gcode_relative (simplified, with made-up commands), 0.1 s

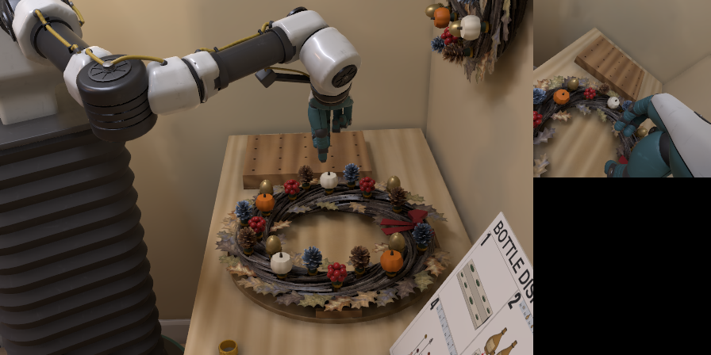R 400 -480 224, 1 0 -100, 51 86 0, 39, tips 15 19 124, 24 74 126, 6 74 125, -10 40 66, -21 39 59. Base. Camera -140 -1354 721, 39 79 -47, 88 -47 -6

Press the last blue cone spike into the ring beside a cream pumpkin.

M2
